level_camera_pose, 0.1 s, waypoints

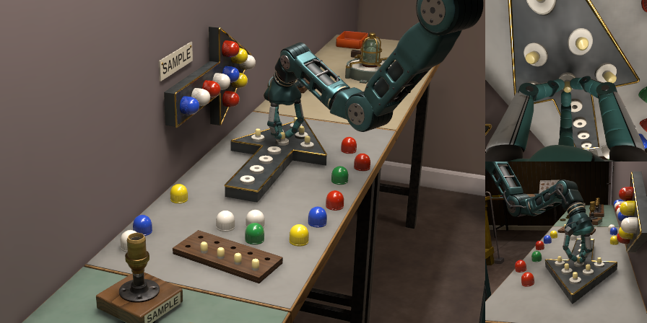R 108 823 2053, 0 100 0, 40 0 -92, 13, tips 0 -12 152, 14 8 151, -14 8 151. Base. Camera 887, 0 41 91, 100 0 0
R527706763500600500540500408013t500500500i500500500m500500500 B500500500

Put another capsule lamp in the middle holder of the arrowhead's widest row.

R526703760501600500540500408025t500489499i508505500m492505500
